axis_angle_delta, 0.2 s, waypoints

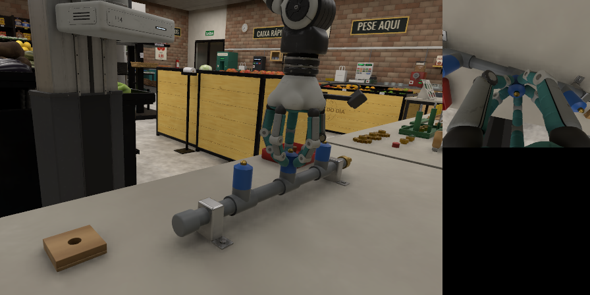R 737 -166 91, -1 0 -100, -80 -60 0, 24, tips 0 -20 145, 19 -9 146, 14 15 146, -8 17 146, -19 -4 145. Camera 874 -692 243, -46 85 -26, 87 49 6

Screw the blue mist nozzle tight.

position: 0.0 0.0 0.0; rotation: -0.01 -0.01 -1.00 26.5; gripper: 0.9; thumb: 0.0 2.1 -1.3; index: -2.7 1.4 -2.0; middle: -2.2 -2.3 -2.1; ring: 1.4 -2.8 -2.1; little: 2.9 0.7 -2.1
